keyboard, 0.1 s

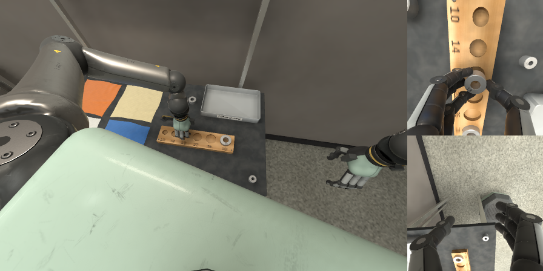R 473 543 129, -1 100 -1, -16 -1 -99, 77, tips 0 -48 145, 23 46 147, 0 47 147, -23 46 147. L -95 675 353, -1 100 0, 16 0 99, 33, tips 0 27 144, 23 -13 146, 0 -24 147, -23 -3 146. Base. Camera 736, 0 90 44, 100 0 0

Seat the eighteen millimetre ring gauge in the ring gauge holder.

R> x1 L> f1 x15 index 0 0 -1 ring 0 -1 1
